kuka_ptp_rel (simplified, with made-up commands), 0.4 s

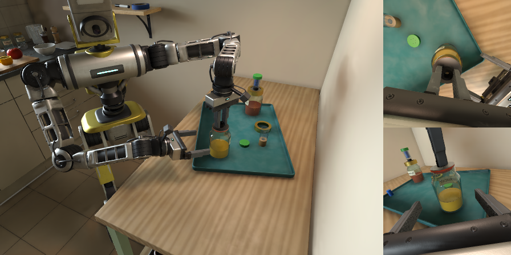R joints 32 1 -54 89 -106 37 -45, 397 223 86, 10 98 -17, 99 -10 0, 110. L joints 109 66 -102 109 -81 92 50, 408 305 150, 0 0 -100, 12 -99 0, 22. Torso joints 389. Base. Camera 972 -101 616, -73 37 -58, 47 88 -2

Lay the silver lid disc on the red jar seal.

R: PTP_REL {A1 -0.06, A2 -0.04, A3 -0.01, A4 -0.31, A5 0.31, A6 -0.08, A7 -0.44}
L: PTP_REL {A1 0.58, A2 -0.10, A3 -1.74, A4 0.04, A5 -0.13, A6 -1.20, A7 -0.09}
L: GRIP(13.7)
SET_torso({t1 1.3})
